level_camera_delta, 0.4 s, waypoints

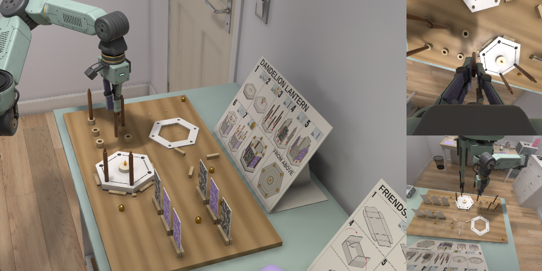R -211 861 1343, -1 100 0, 62 0 -78, 9. Base. Camera 1054, 3 58 81, 100 -5 0

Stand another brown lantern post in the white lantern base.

R582504410500500499498
